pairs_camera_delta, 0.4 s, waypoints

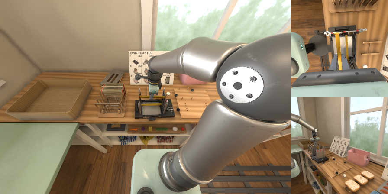R 37 -5 616, -6 64 76, -4 -77 64, 11. Base. Camera 1481, 0 -64 -77

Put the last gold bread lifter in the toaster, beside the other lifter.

position x=+3 y=+5 z=+9 rotation rx=-0.2 ry=+0.1 rz=+0.1 grip=-11 | base forward=+0 left=+0 turn_left=+0.0
